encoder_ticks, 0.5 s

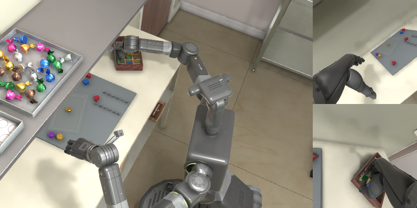R joints 98 63 -82 84 56 -88 72, 575 -485 80, -2 3 -100, 61 -79 -3, 7, tips 18 31 106, 18 62 108, 6 44 67, -10 42 59, -22 41 54. L joints 99 58 -49 105 88 -88 30, 495 238 267, 6 -17 -98, -94 33 -11, 96, tips 15 12 123, 21 -106 124, 4 -106 125, -13 -107 122, -28 -104 102. Torso joints 206. Base. Camera 217 907 1495, 5 -63 -77, -96 -24 13
3163,2761,1115,3001,2684,1052,2865,7,18,31,106,18,62,108,6,44,67,-10,42,59,-22,41,54,3172,2704,1488,3243,3045,1045,2389,96,15,12,123,21,-106,124,4,-106,125,-13,-107,122,-28,-104,102,206,0,0,2048

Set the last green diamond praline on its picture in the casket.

3134,2899,1159,2949,2826,1235,2453,4,17,32,105,18,59,106,6,44,67,-10,41,60,-21,41,54,3172,2704,1487,3242,3044,1045,2388,96,15,12,123,21,-106,124,4,-106,125,-13,-107,122,-28,-104,102,206,0,0,2048
